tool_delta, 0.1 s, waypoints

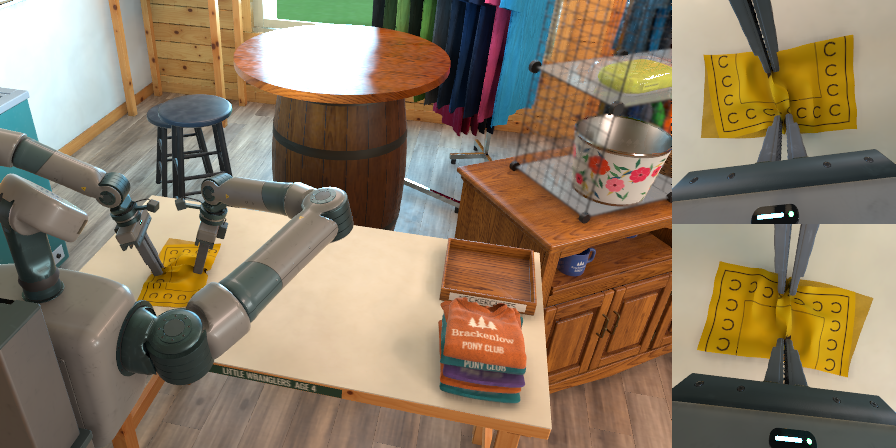R -349 1028 1332, -29 96 0, -1 0 100, 3. L -458 1027 1322, 30 95 2, 1 2 -100, 9. Base. Camera 1045, 1 55 83, 100 -2 0

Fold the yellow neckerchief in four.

R499501503500500500503 L499505502499500500511 B500500500
